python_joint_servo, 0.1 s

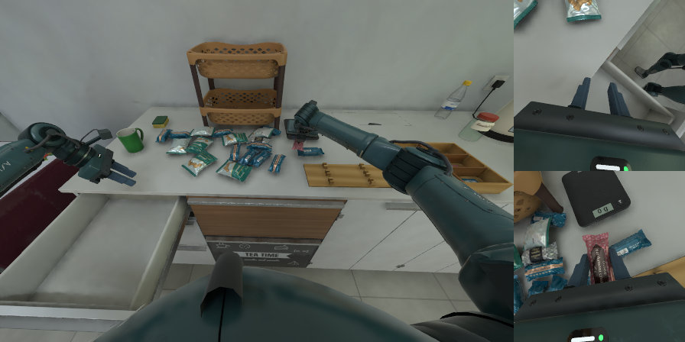R joints 70 29 -70 62 -142 66 57, 710 -280 1027, 60 -22 -77, -35 -94 0, 36. L joints 61 54 -56 69 -83 80 -65, 554 348 1024, 15 -46 -87, -95 -30 -1, 33. Torso joints 501. Base. Head -8 44. Camera 109 -9 1433, 71 -10 -69, -14 -99 0
right.servo_j([1.229, 0.514, -1.219, 1.078, -2.475, 1.155, 0.990])
right.gripper.move(0.036)
left.servo_j([1.072, 0.951, -0.972, 1.210, -1.448, 1.404, -1.131])
left.gripper.move(0.033)
torso.move(0.501)
base.move(0.000, 0.000, 0.000)
head.move(-0.140, 0.767)

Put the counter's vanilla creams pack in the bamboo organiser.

right.servo_j([1.230, 0.514, -1.219, 1.074, -2.474, 1.154, 0.988])
right.gripper.move(0.035)
left.servo_j([1.073, 0.948, -0.973, 1.208, -1.449, 1.404, -1.131])
base.move(0.019, -0.003, -0.069)
